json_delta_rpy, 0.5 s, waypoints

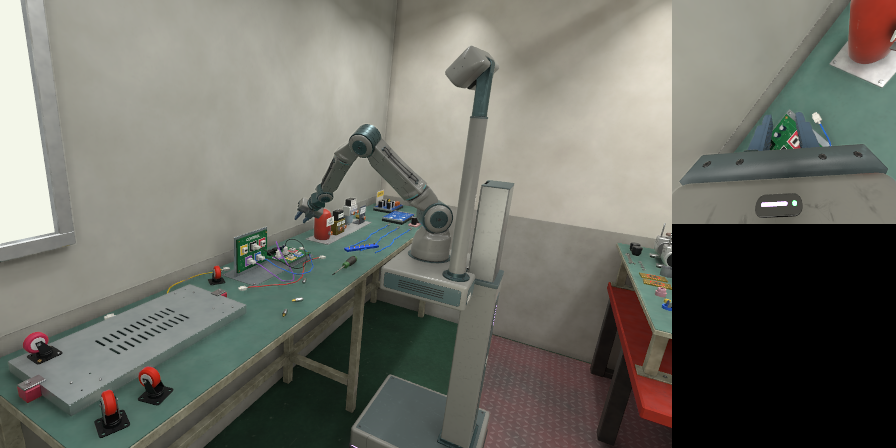R 695 -35 165, 69 -22 -69, -62 -68 -39, 33. Base. Camera -297 1441 658, 46 -84 -28, -87 -49 6

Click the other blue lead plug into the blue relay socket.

{"arm": {"position": {"x": -3.8, "y": -28.0, "z": -115.5}, "rotation": {"roll": -21.1, "pitch": 10.5, "yaw": 16.7}}}
